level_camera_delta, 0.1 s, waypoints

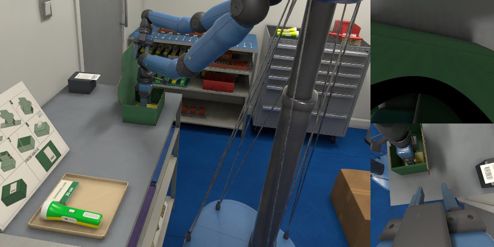R -192 556 1680, -12 82 -56, -99 -8 11, 44. L -141 727 1487, 0 100 0, 11 0 99, 81. Base. Camera 744, 3 48 88, 100 -7 0

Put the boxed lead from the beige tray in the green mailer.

R500500500500501500500 L499475500 B500499500
